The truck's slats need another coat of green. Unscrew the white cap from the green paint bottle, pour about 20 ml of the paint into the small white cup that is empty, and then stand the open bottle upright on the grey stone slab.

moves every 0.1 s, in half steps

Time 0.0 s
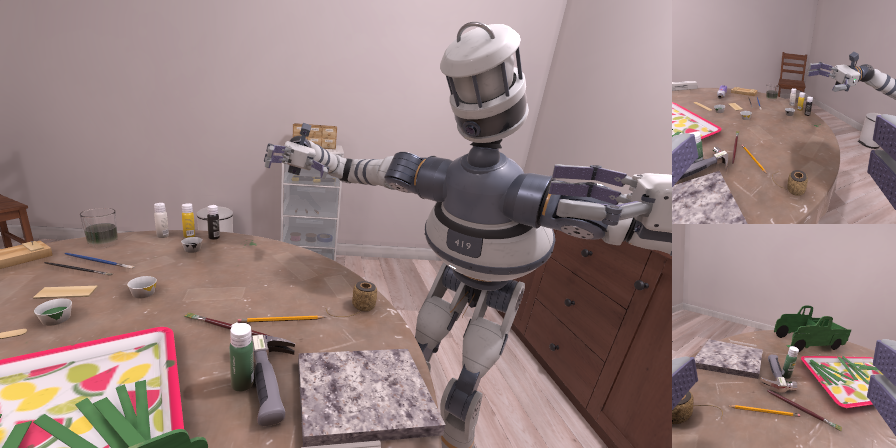C519 R479531451508507401403477490120e515551557 L577518365411507546545489589120e684538368

hold
hold
Re499512497
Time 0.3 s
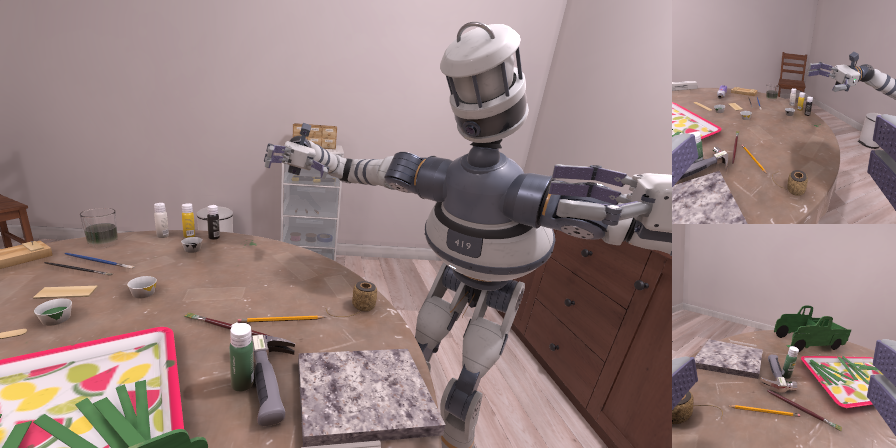C519 R479531451508507401403477490120e515551557 L577518365411507546545489589120e684538368

Re498520495
R500502491501502498460 L500500500485502509460
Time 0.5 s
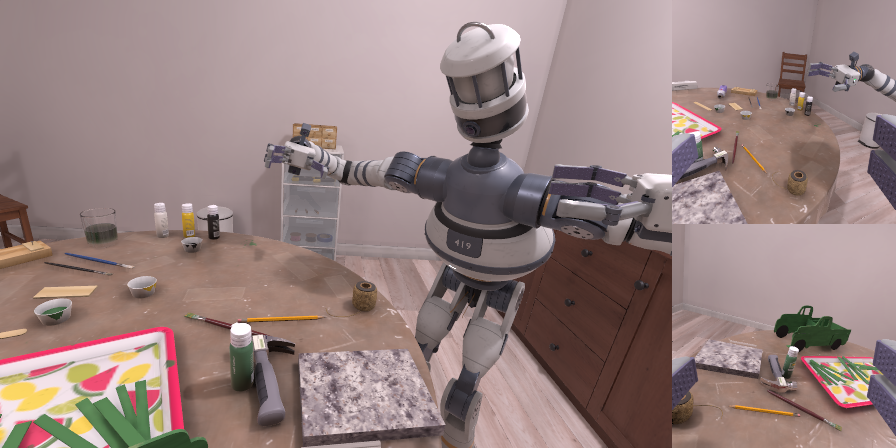C519 R479531451508507401403477491118e514553557 L577518365411507546545490589120e684538368

R497510468503504497460 L500500500449504528460
R496518439509506495460 L500500500413506545460
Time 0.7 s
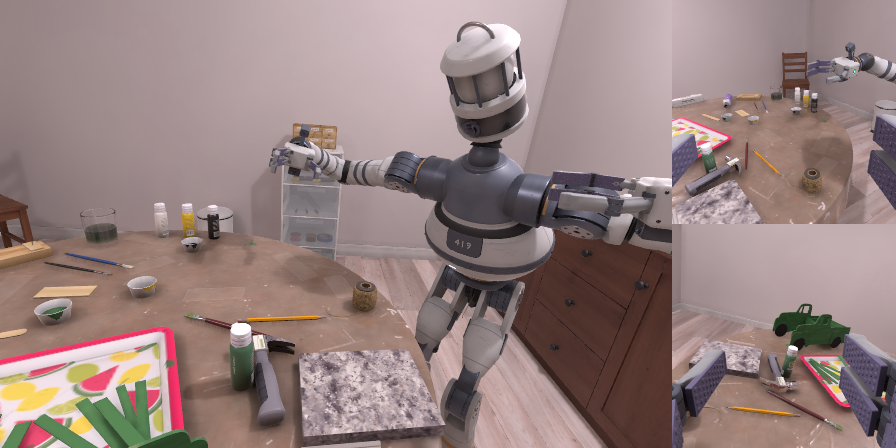C519 R479532447507508401403478492079e513552556 L577518365411507546546513588120e684538368

R495526412512508492478 L500500500395508554500
R495530397513512490500 L500500500393508555500
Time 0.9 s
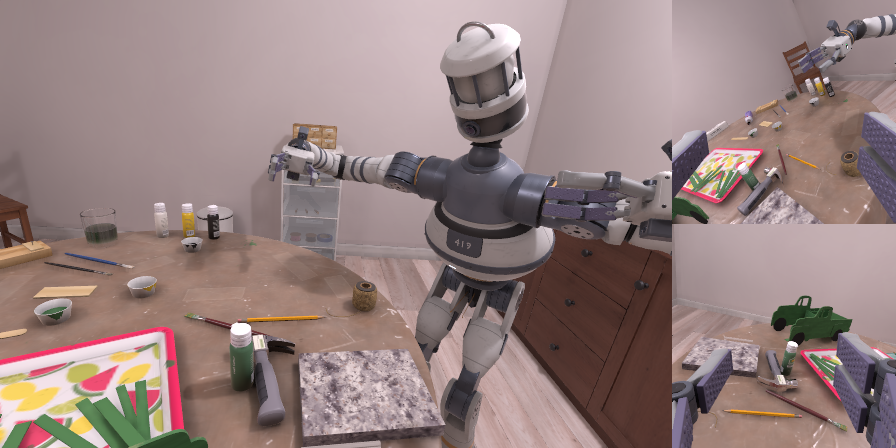C519 R478535439505513401402481493071e509548553 L577518365411507546542551575098e684538368

R494536390513514490500 L500500500393508555460
R493538392515514491500 L500500500393508555467
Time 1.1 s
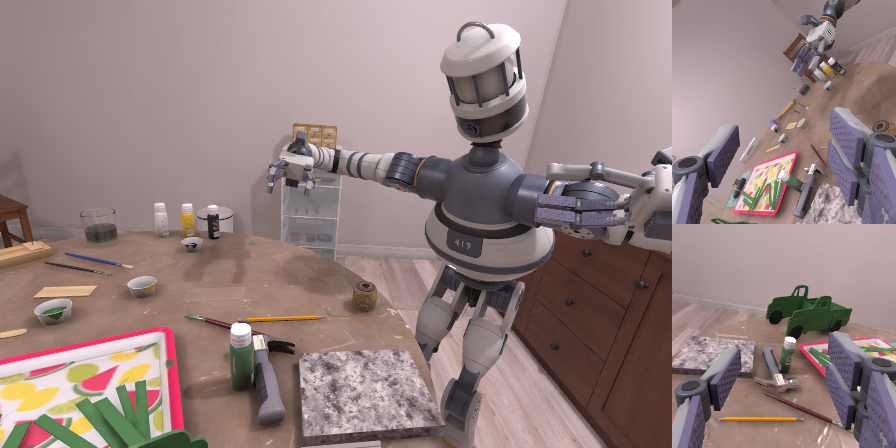C519 R477539428501517401401485497066e502542548 L576518365411507545532581550066e684539368

R492544394515514491500 L500500500393510555500
R494542405512512492500 L501500498404508550500
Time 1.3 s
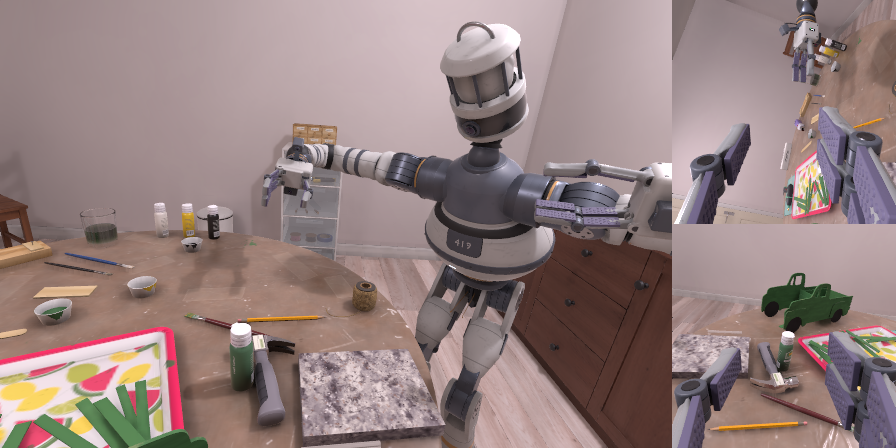C519 R477543417497522403401488500066e495537541 L576518365411507546516597516052e684539368

R498532436 L501500498435506535500
R497516466503504497500 L500500500463504519500
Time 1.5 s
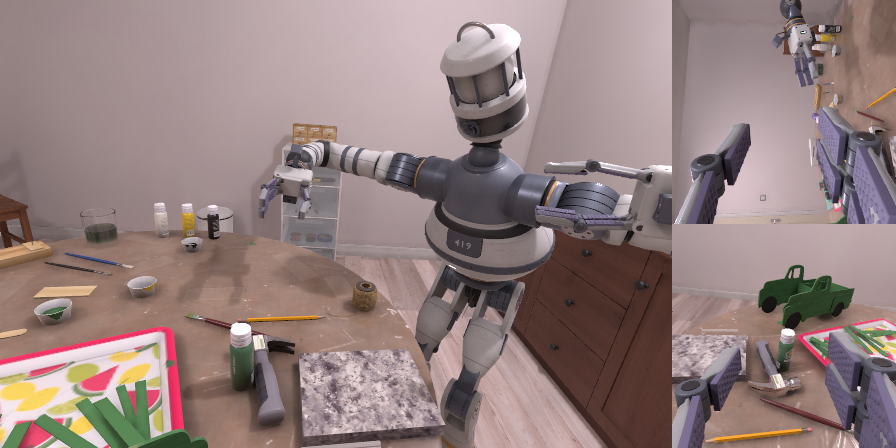C519 R477546412496524403401489501066e491534535 L577518365411507546506600497052e684539368

R508512473502500496500e487468475 L499500502477502512500e498500499
R511512470e491436470 L500500500480502511500e500504500
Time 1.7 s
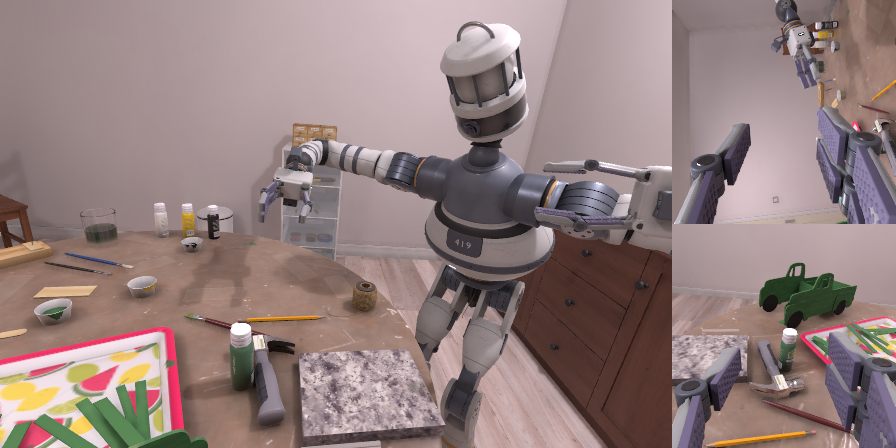C519 R478547409497524403400491501066e490532532 L576518365411507546502599489052e683539367

R497510481503504499500e501412474 L500500500480502511500e500506500
R484510493504506500500 L500500500480502511500
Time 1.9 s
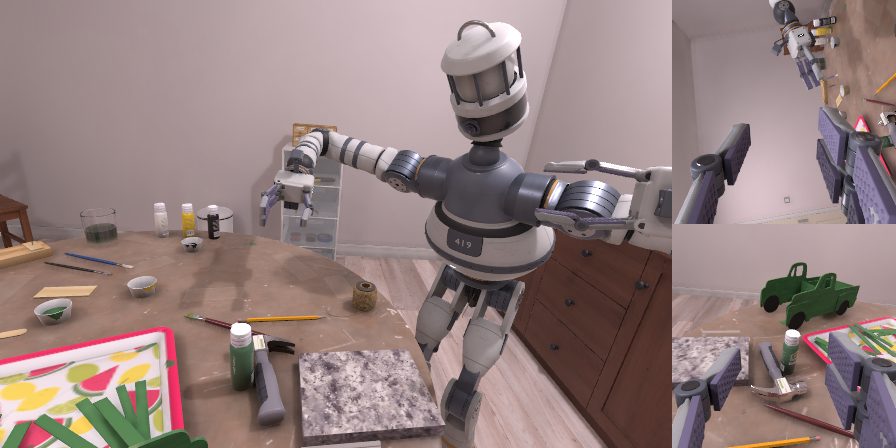C519 R478547407496525403400491502066e489524529 L577518365411507546498598483052e683539367

R484512493504506500500 L499500502480500511500
R494514484e501468483 L500500500481500509500e503494503
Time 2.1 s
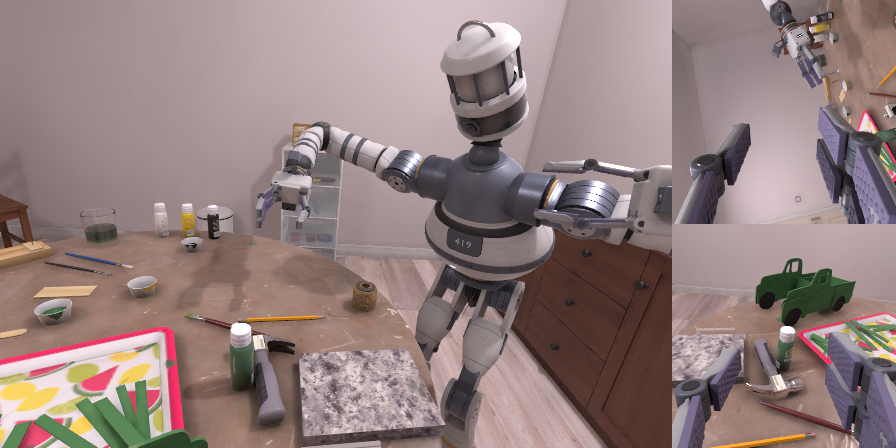C519 R476549406495526404400491503066e490520528 L576518365411507546495597476052e683539367

R500510480503502499500e499458467 L501500498481502509500
R498512479503504497500e501460463 L500500500477502512500e503494499
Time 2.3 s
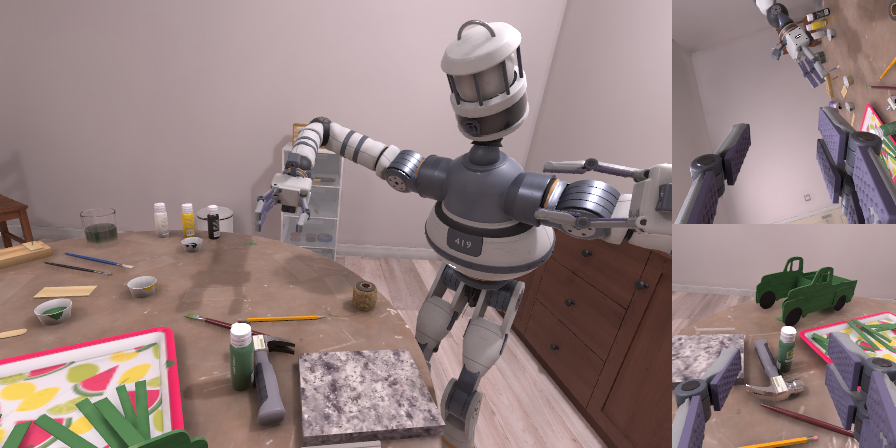C519 R477550404495527404400492503066e489516525 L576518365411507546492595470052e683539368

R494530458506508496500e494452434 L500502500452504525500
R493544431509510495500e486456398 L500498500421506540500
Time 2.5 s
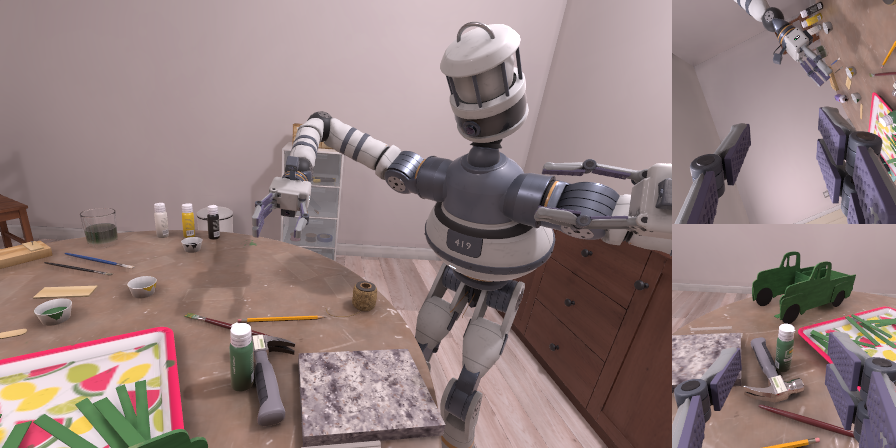C519 R476551402493528404400493505066e489512520 L576518365411507546486591460052e684539368

R494564410514512493500e483468375 L501500498399508552500
R494570405514512493500e486488372 L501502498394508556500
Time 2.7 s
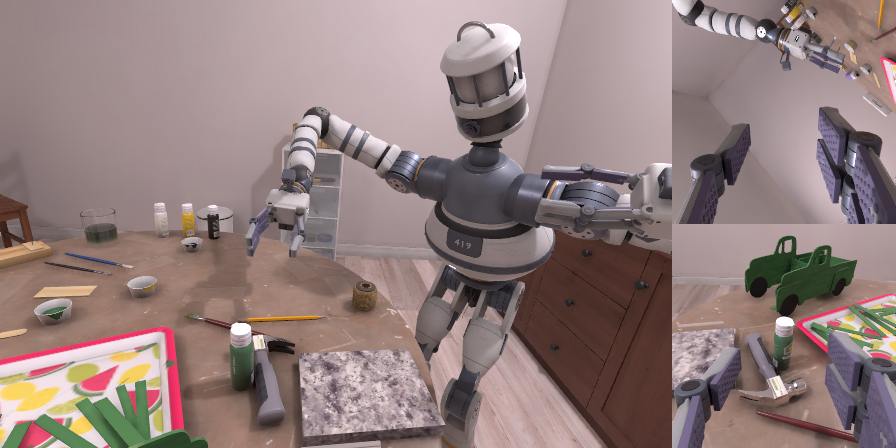C519 R475559391490533406401495509066e487509508 L576518365411507546468561428052e684538368

R495570406512512492500 L501500503392510557500
R495568408510512491500 L500498500393508555500
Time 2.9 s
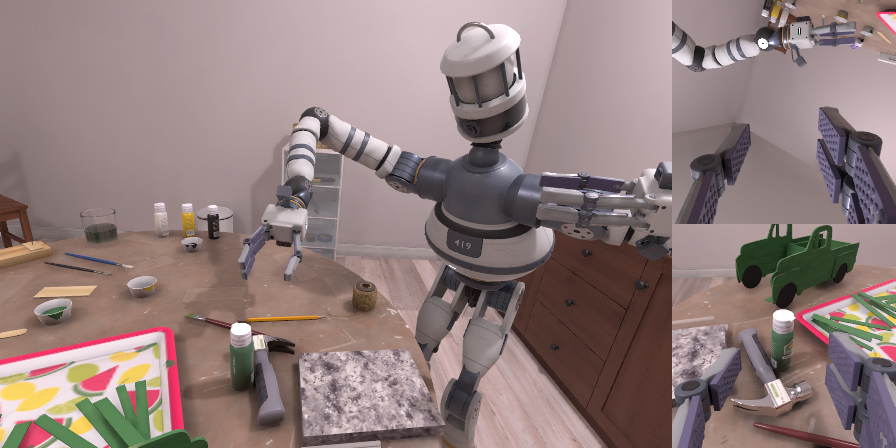C519 R474565382488537408401497512066e486509496 L576518365411507546457525413052e684539368

R497560418510510493500 L500500500393508555500
R499550432509508495500 L500500500395508554500
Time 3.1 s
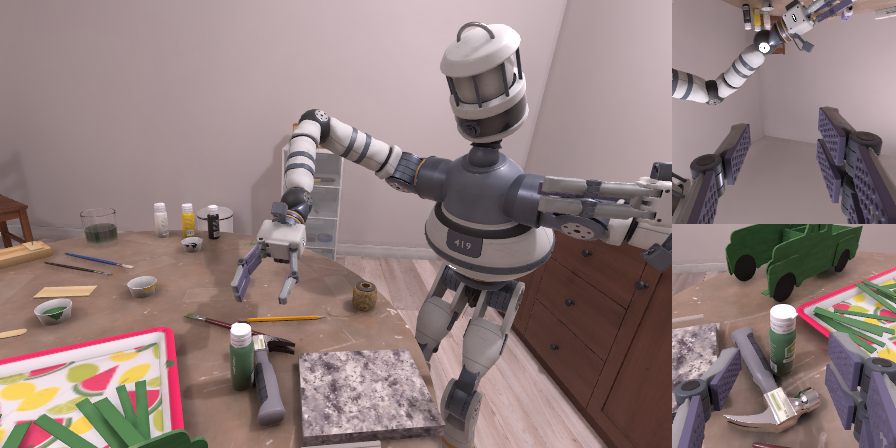C519 R474571374486540410401499515066e487510484 L576518365411507546454485413052e684539368

R501532459 L500500500423506541500
L500500500
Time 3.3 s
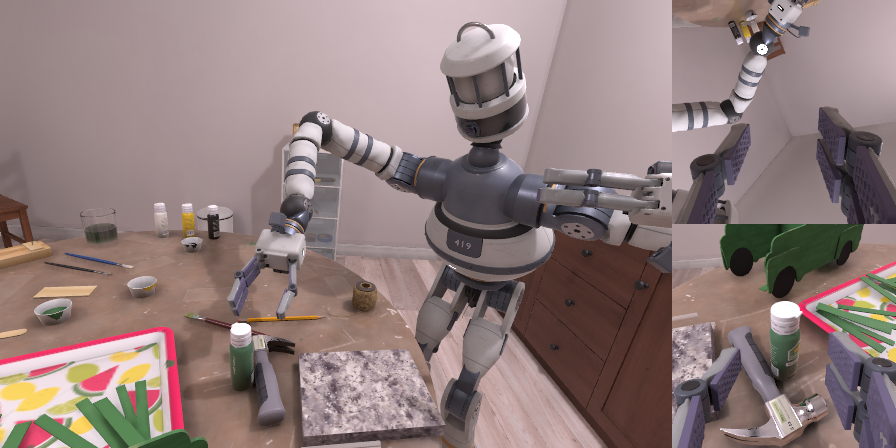C519 R474574370485542410401500517066e488511478 L576518365411507546456459420052e683539368

R501504498
L502500501500500500500
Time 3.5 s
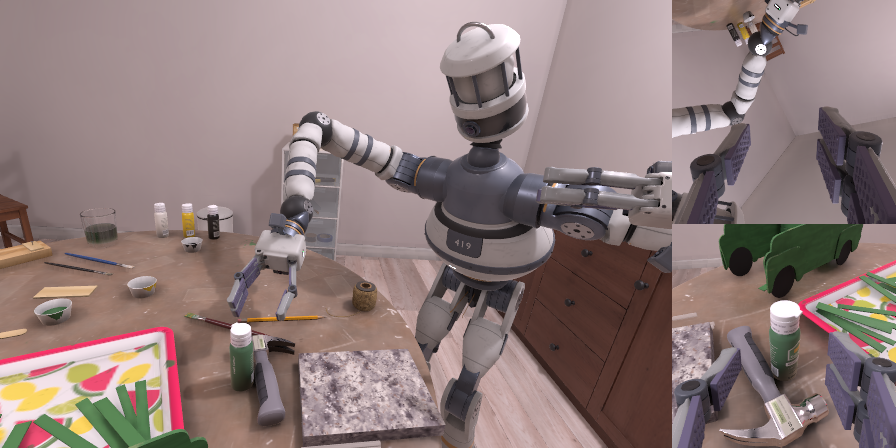C519 R474574370485542410401500517066e488511477 L576518365411507546456458421052e684539368

L500500500
hold
R500506491501500498500 L500500500489502506500
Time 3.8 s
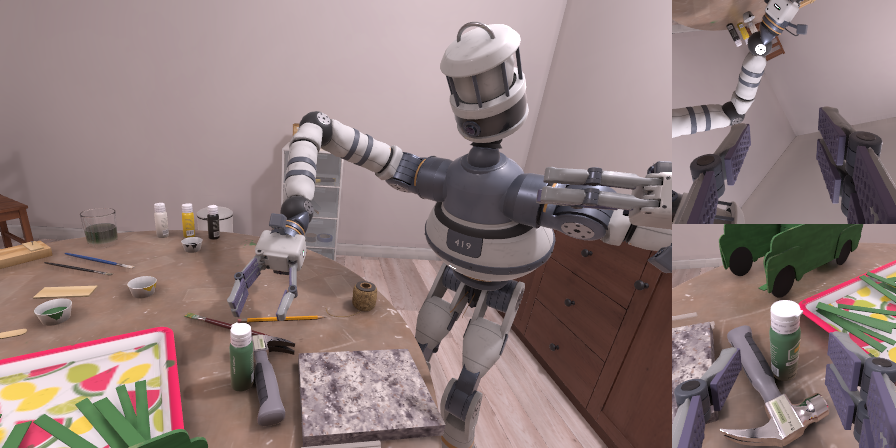C519 R474574370485542411401500517066e488511477 L576518365411507546456458421052e684539368

R495518472 L500500500461504520500
R489534449 L500500500433506534500
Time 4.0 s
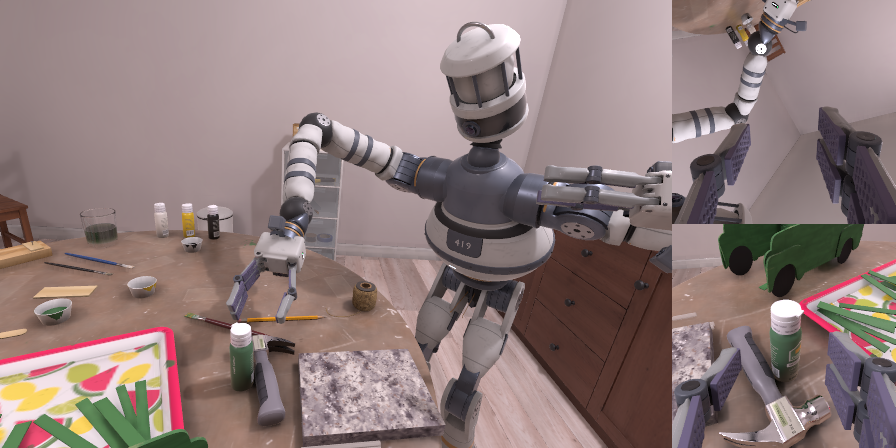C519 R474575368485542411401500517066e488513475 L577518365411507546458448426052e683539367

R487548431 L498500499418506543500
R486552428 L500500500415506544500
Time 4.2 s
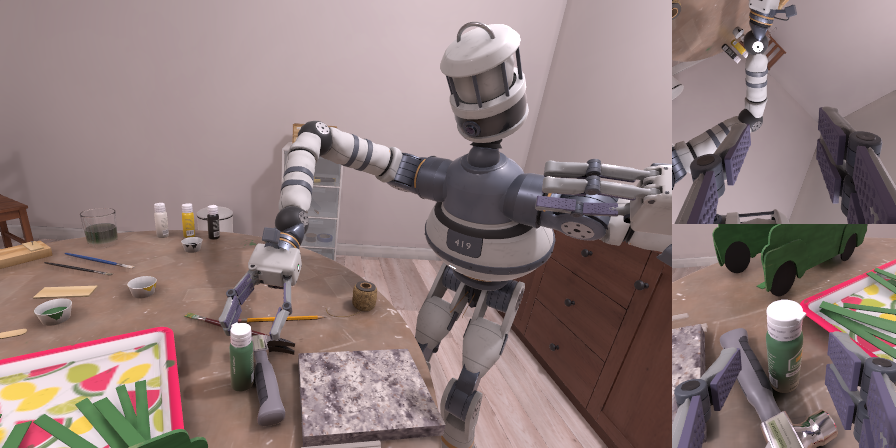C519 R473578364485543411401500517066e488518470 L577518365411507546463430439052e683539367

R489546441 L500500500417506544500
R493534457 L502500501417506544500
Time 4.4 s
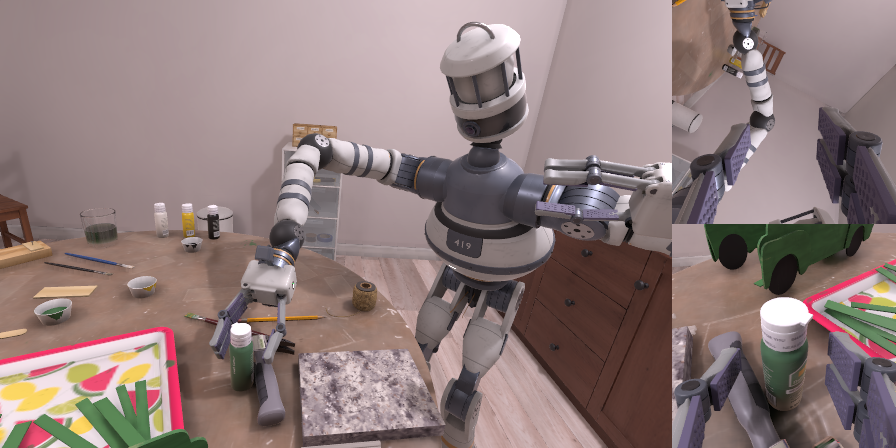C519 R471584356485543411401501516066e489525464 L576518365411507546476408468052e683539367

R495524472 L500500500415506544500
R497516481 L500500500427506538500
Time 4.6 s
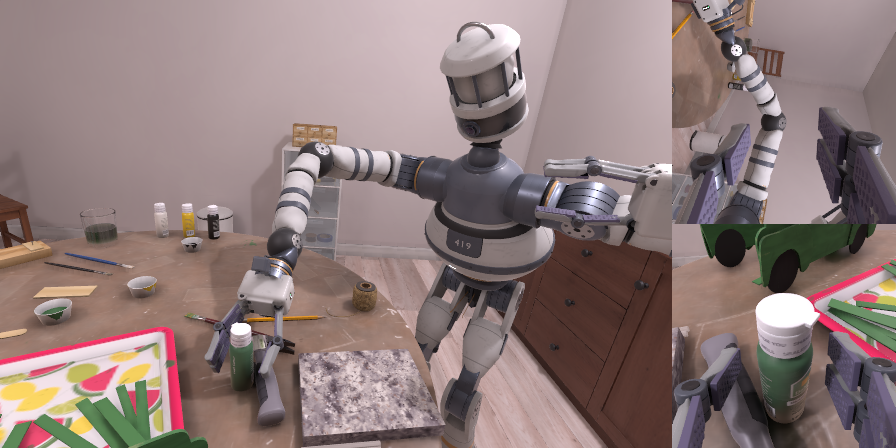C519 R471586353485543411401501516066e489529462 L577518365411507546487401489052e684539368

L500500500457504523500
hold
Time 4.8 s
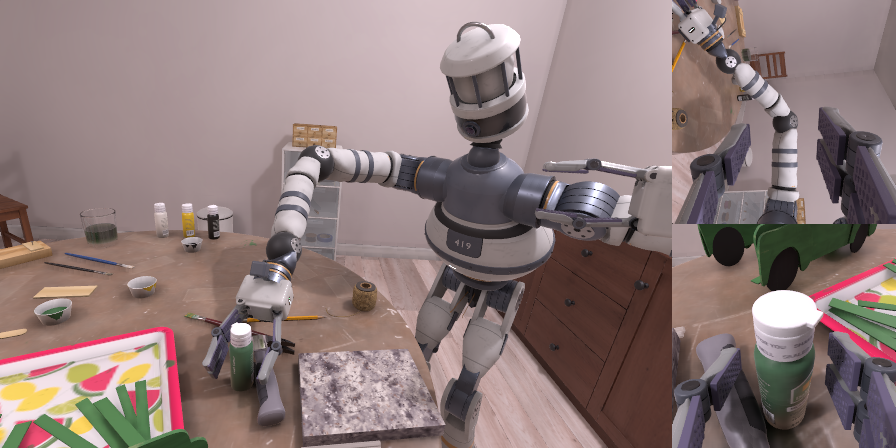C519 R471588351485543411401500517066e490530461 L576518365411507546499401513052e683539367

R500500500
hold
R500500500500500500460
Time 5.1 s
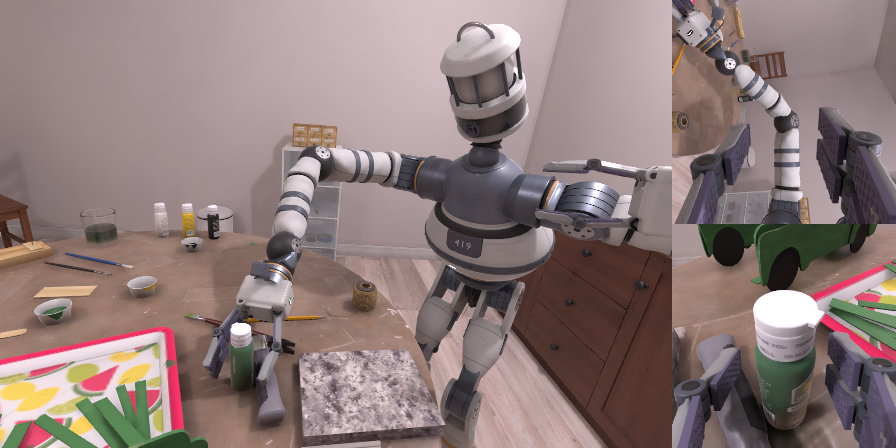C519 R471588351485542411401500517066e490530461 L577518365411507546501401515052e683539367

R498500499500500500460
R500500500500500500460
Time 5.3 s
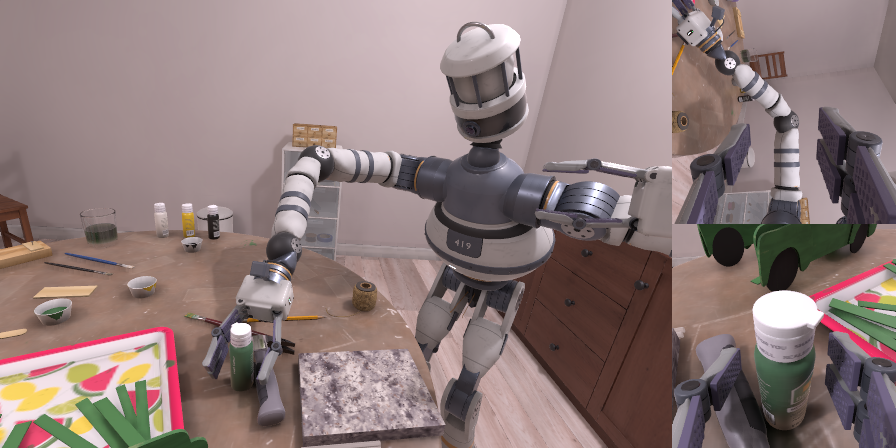C519 R470588351485542411401500517064e490530461 L577518365411507546500401515052e683539367

R500500500
R500500500500500500460
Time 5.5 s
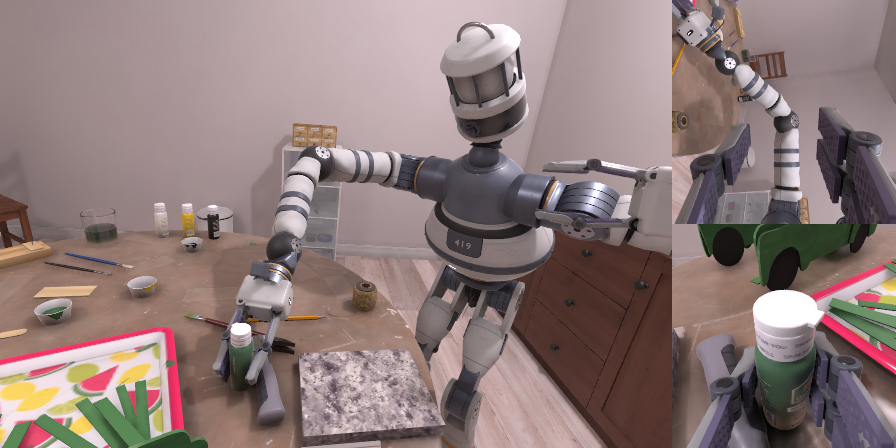C519 R471588351485542411401500517031e490530461 L577518365411507546500401515052e683539367

R500500500500500500466
R500498500 L500500500498500499500
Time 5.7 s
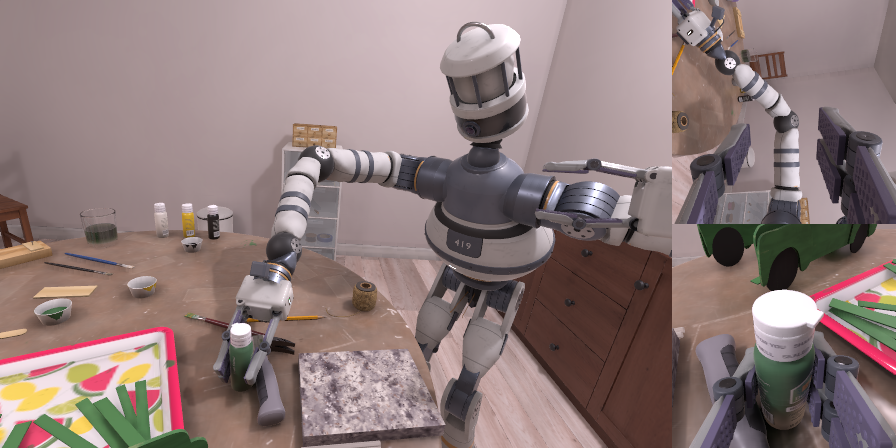C519 R471588351485542411401500517031e490530461 L577518365411507546500401515052e683539367

R500478500 L492504503493502495500
R500450500 L481508509488506488500
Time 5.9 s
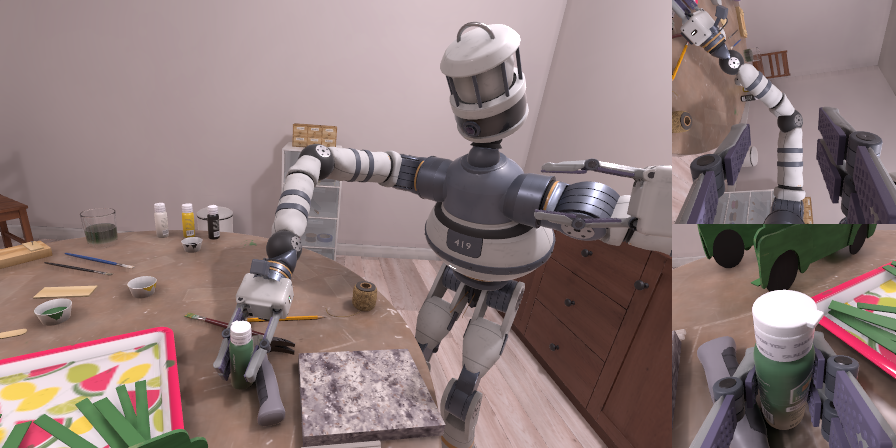C519 R470585351485542411401500517030e490530461 L576518366412509546499402517052e683539367

R509422508499494502500 L468512514480510480500
R522412519500486500500 L459514519476512476500e456448465
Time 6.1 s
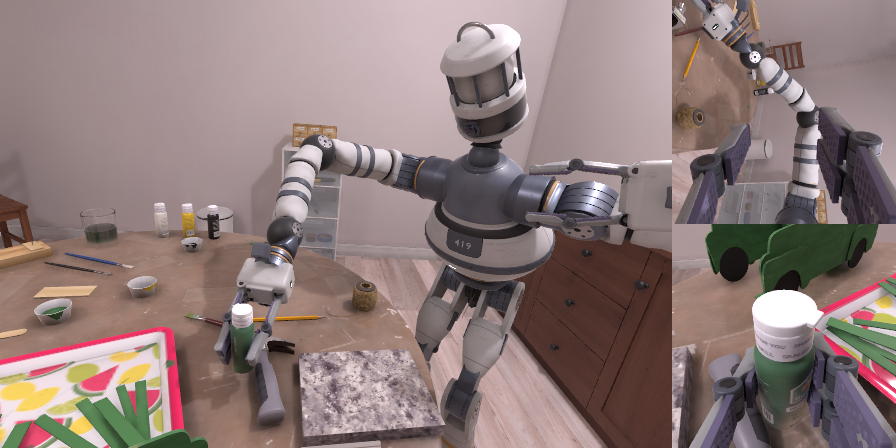C519 R471580352486542410401500516030e490524462 L573519367414516548494403522052e680535365

R540430533500476500500 L455516522472512475500e446450463
R555462544501466498500 L454518521473512473500e439454465
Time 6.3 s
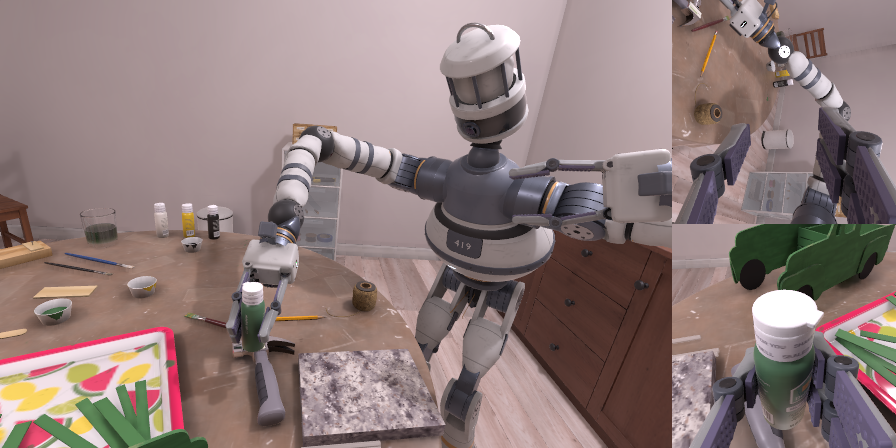C519 R476571356494543410400500507030e489519467 L568521369419531550486407534052e675530361

R564486552500458500500 L454516521471512472500e434454467
R566500558500456500500 L454518521471514472500
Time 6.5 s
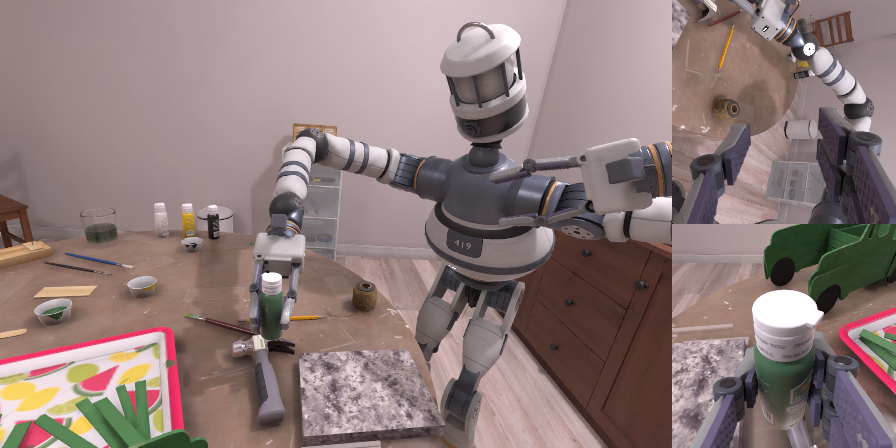C519 R482571361506543410400500493030e486522474 L563523371425543550478413543052e669525358

R566502558498456499500 L454516521470514474500
R566502558498456499500 L456516520470512474500
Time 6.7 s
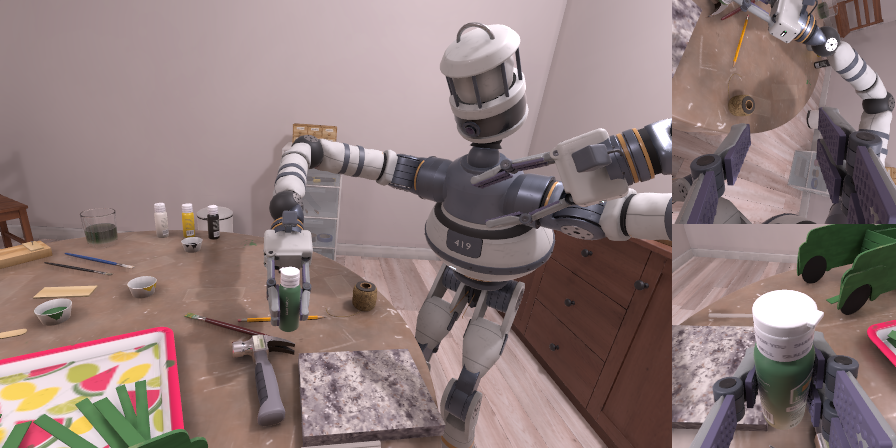C519 R488571366518543411402500480030e483526481 L559525373432555549473419553052e662520355

R566504558498456499500 L456516520470512474500
R568502558498456499500 L454516519471512472500
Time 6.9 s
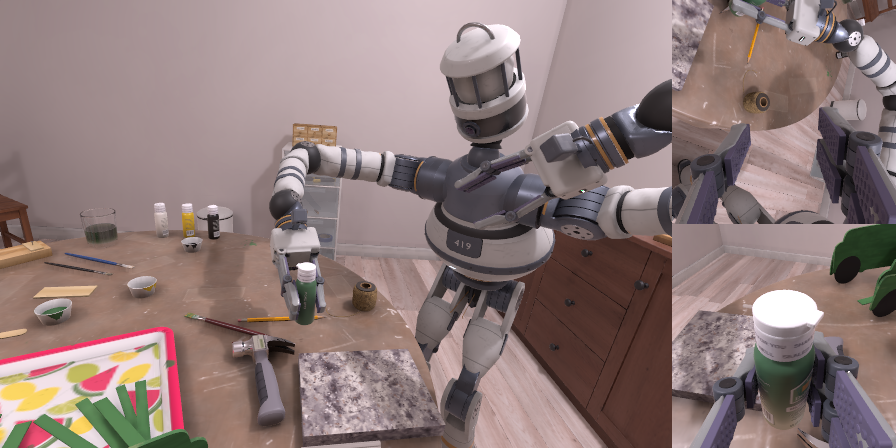C519 R495571372530542415406499466030e481531486 L555526375439565546469428562052e654514354

R568504558501456498500e494542534 L454516519471514472500e410446500
R568504558501456498500 L454516519470514474500e407456503
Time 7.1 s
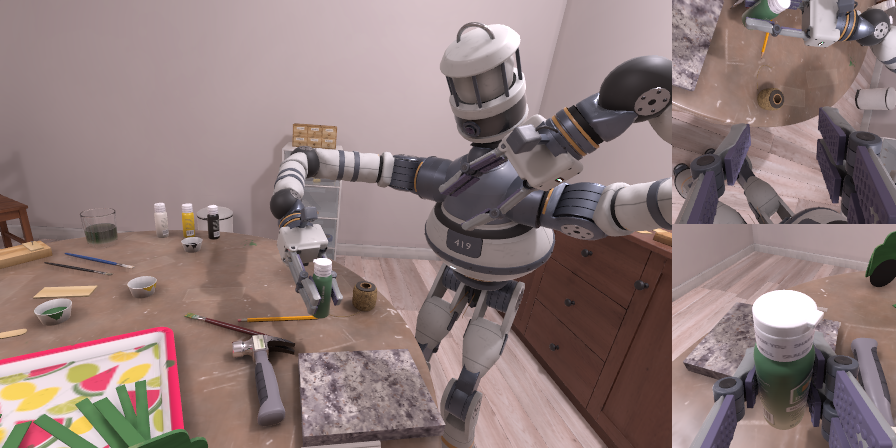C519 R501571377542542420411500453030e480535489 L550528377449575542465437570052e646509354

R566506559501458498500 L456516520472512475500e408458510
R565504557500458500500 L454516519472512475500e406456520
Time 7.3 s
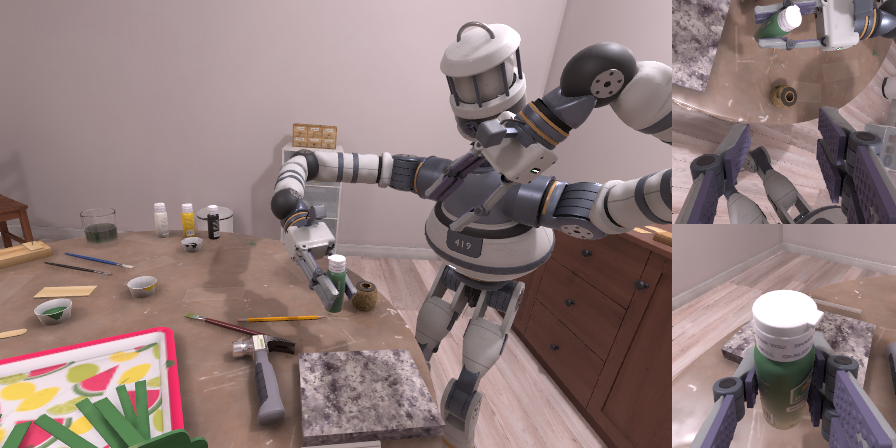C519 R507572383552542426418500442030e480537492 L546529379457583537464447577052e637505355

R558504552500462500500 L454516519470512474500
R549504543501468498500 L454516519470514474500
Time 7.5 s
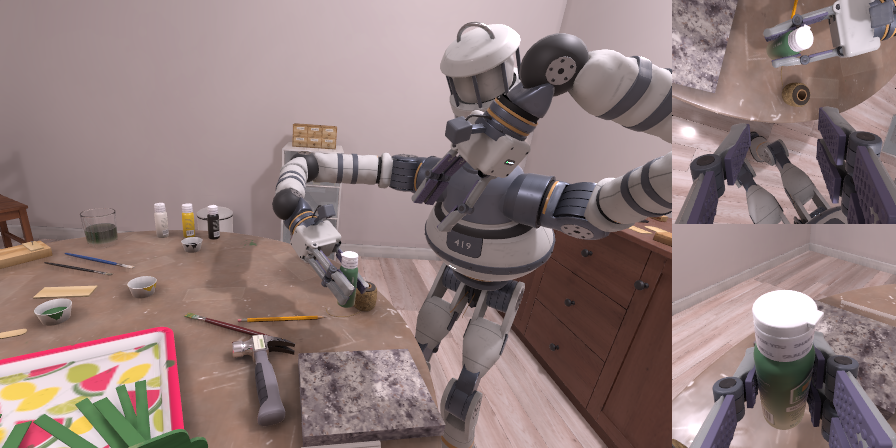C519 R512572387559543431424499435030e480539493 L542531380465588532463456582052e627501358

R529502528501480498500 L456514520470514474500
R514502513 L456514520471514472500
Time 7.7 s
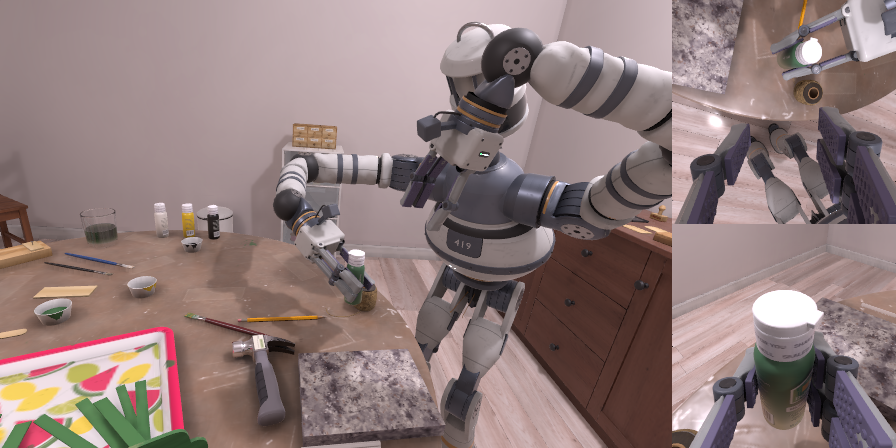C519 R515572390565542437430500428030e480539494 L537532383477595522464470588052e618497362

R503500503500496500500 L454516519472512475500
L452518520472512475500
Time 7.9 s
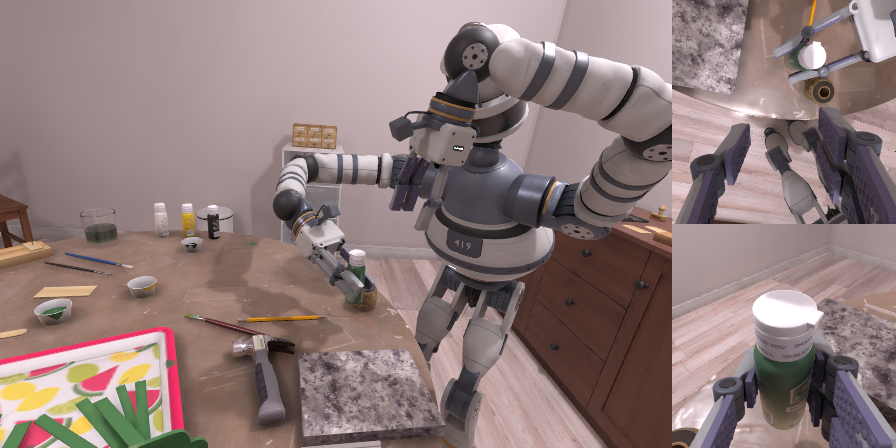C519 R516572390566542437431500428030e480539493 L533534384487598514465482592052e608494367

R500500500 L439526524473512477500
L426536529475512478500
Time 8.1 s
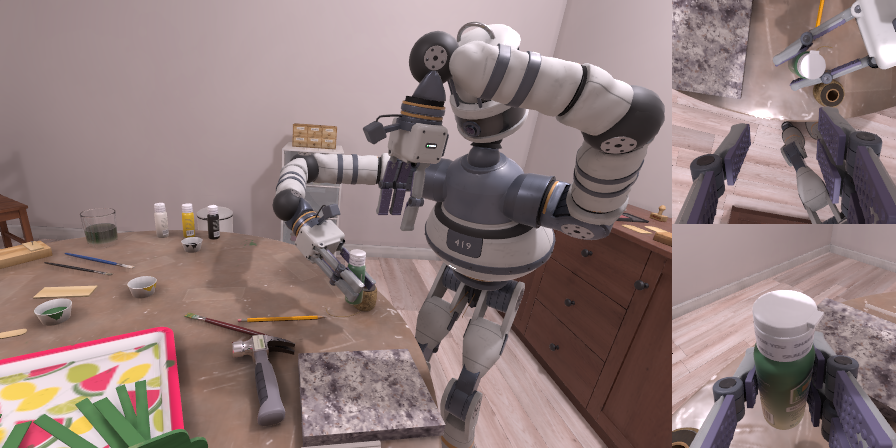C519 R516572390566542437431500428030e480539493 L527536387495600506468493595052e598493374

L420558533482508486500
L425574531
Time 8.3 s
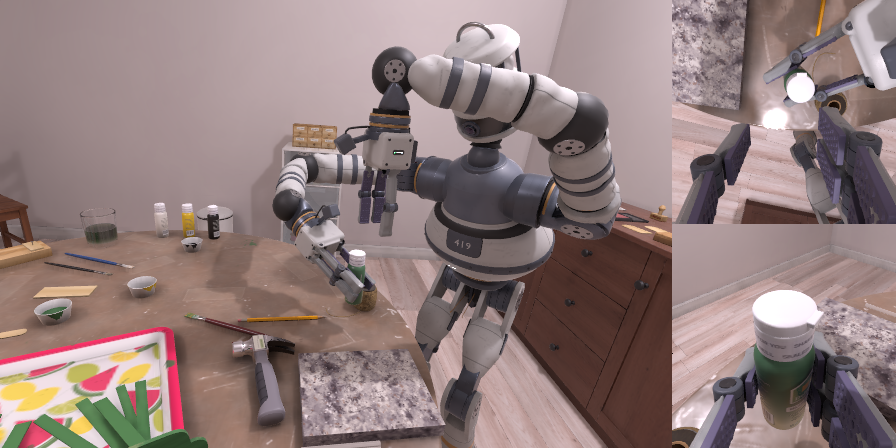C519 R516572390566542437431500428030e480539493 L519542390501600501471500596052e587496382

L449580521
L474574510
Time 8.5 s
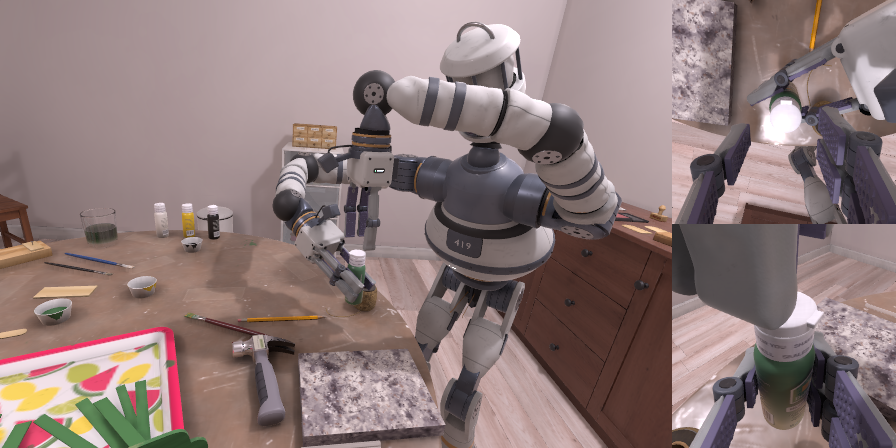C519 R516572390566542437431500428030e480539493 L514550392501600500471500596052e581500385

L491558500
L498542499
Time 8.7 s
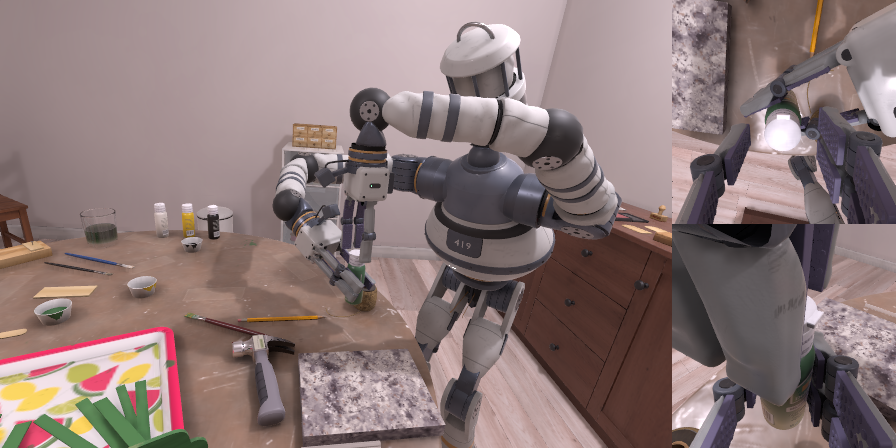C519 R516572390565542437431500428030e480539493 L514555392500600500471500596052e581502384

L500522500
L500508500
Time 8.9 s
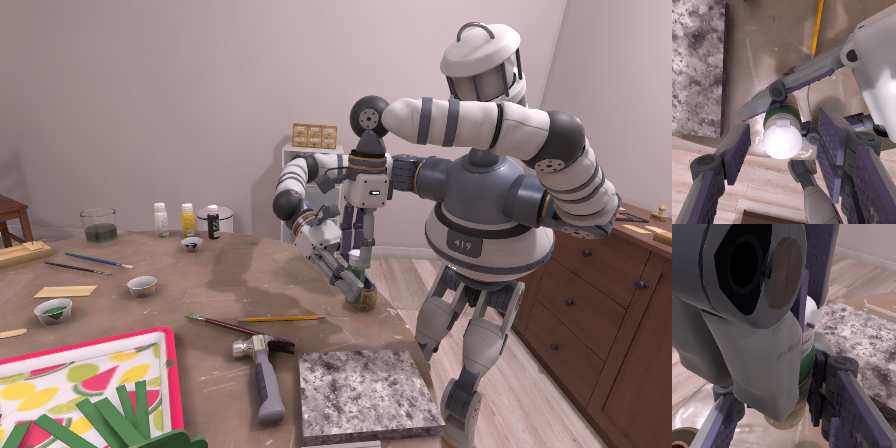C519 R516572390565542437431500428030e480539493 L514557392500600500471500596052e581503383

L500500500500500500500
hold
L500500500
L500500500500500500460
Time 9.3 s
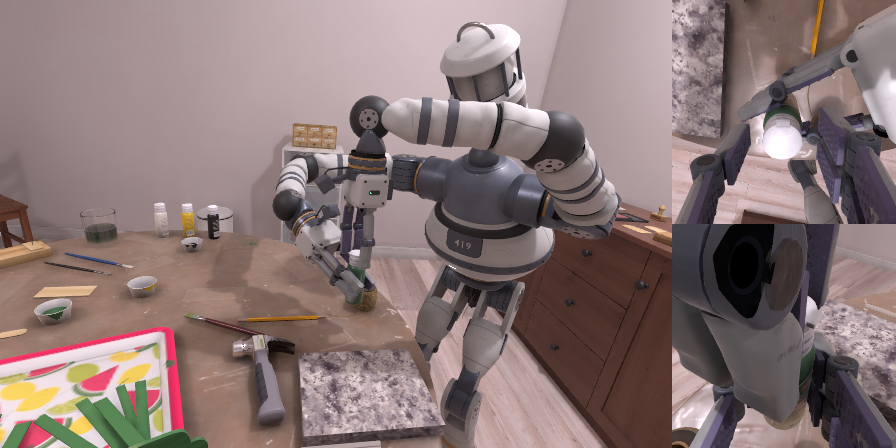C519 R516572390566542437431500428030e480539493 L514557392500600500471500596052e581503383

L500500500500500500460
L500500500500500500460
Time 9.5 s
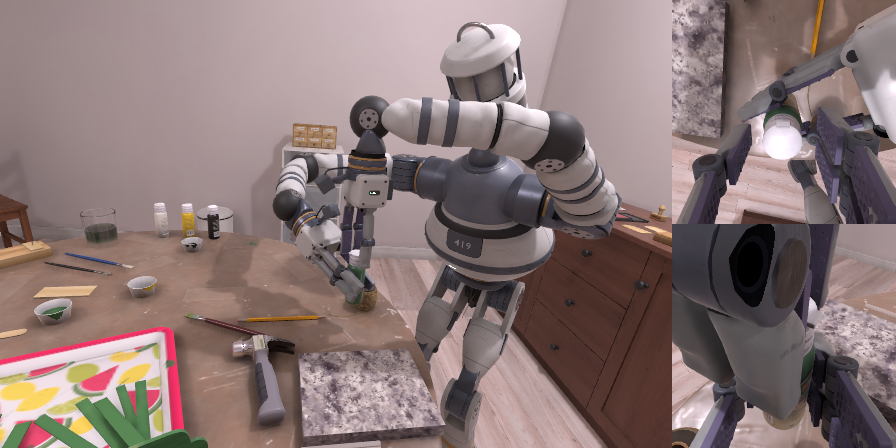C519 R516572390566542437431500428030e480539493 L514557392500600500471500596043e581503383

L500500500500500500460
L500500500500500500468
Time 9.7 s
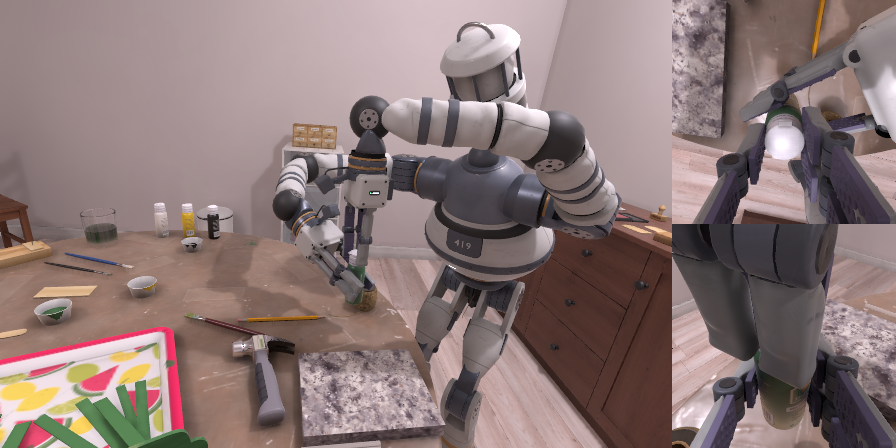C519 R516572390566542437431500428030e480540494 L514557392500600500471500596027e581503383

hold
R500500500500502500500 L500500500500490500500e502504496
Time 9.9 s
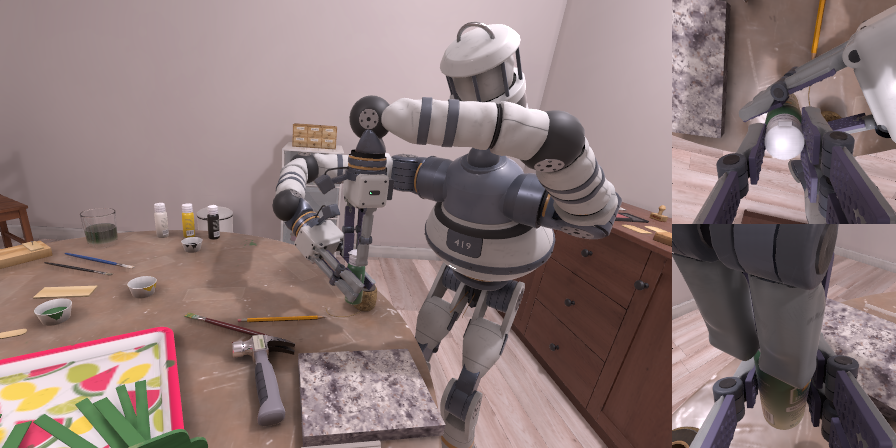C519 R516572390566542437431500428030e480540494 L514557392500600500470500595026e581503383

R501500498500508500500 L500500500500462500500e501502498
R499500497500516500500 L500500500500430500500
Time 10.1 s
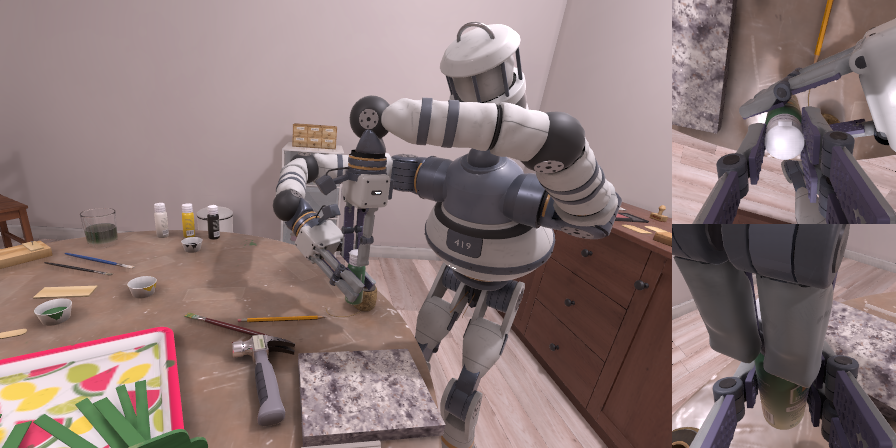C519 R516572390565542437430500428030e480540494 L514557392500600500458500591026e581503383

R499500497500526500500 L500500500500400500500
R496500498500530500500 L499498502500384500500
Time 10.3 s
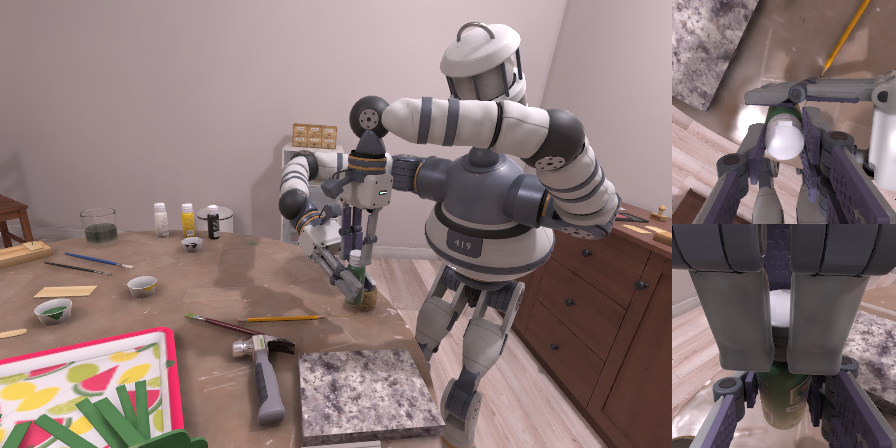C519 R516572390559542431424500435030e480538496 L514557392500600500429500571026e581502384

R498500499500530500500 L499498502499378502500
R496500498499526502500 L499498502499378502500
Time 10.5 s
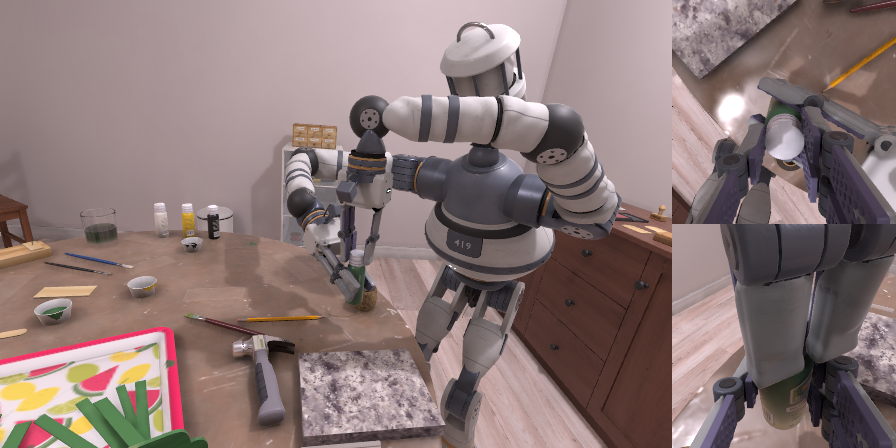C519 R515572390553542427419500441030e480536499 L514557392500600500411500546026e581500385

R498500499500526500500 L500498500500380500500e501486513
R498500499500524500500 L500498500500380500500
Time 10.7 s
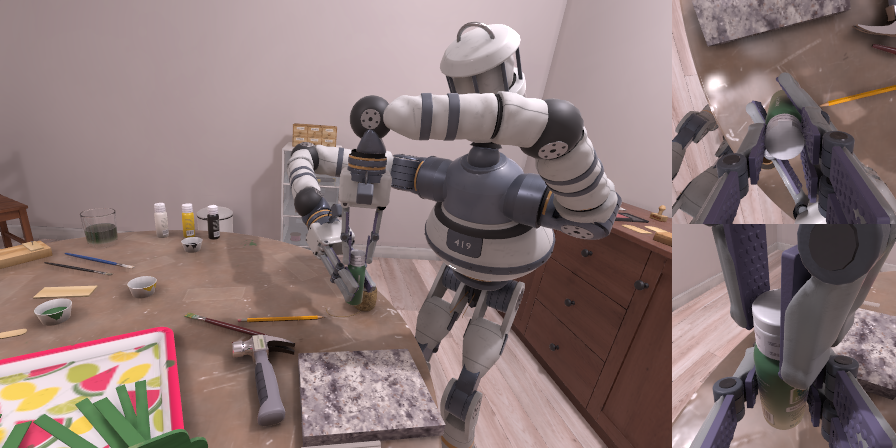C519 R515572390545542421413500451030e480533500 L514557392500600500400500498026e581498387

R498500499500526500500 L500498500500378500500
R501500498500524500500 L502498501498378499500
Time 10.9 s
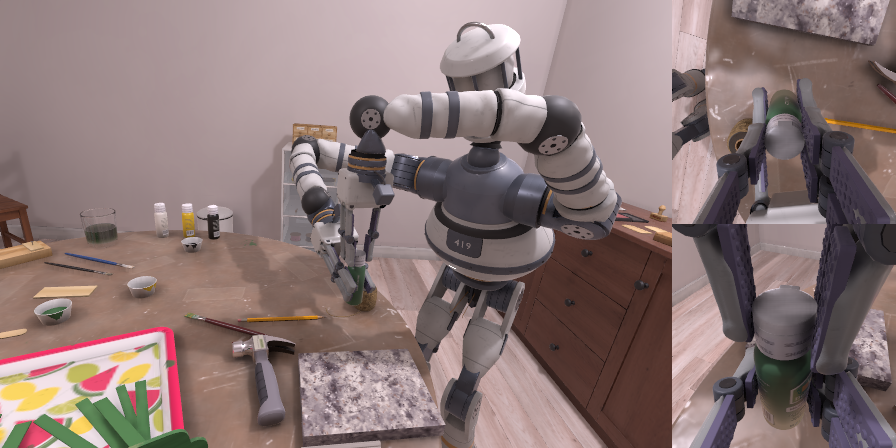C519 R515572390537542417409500459030e481528500 L514557392500600500409500458026e581497388

R500498500500524500500 L502498501500380500500
R498498499500526500500 L500498500500380500500
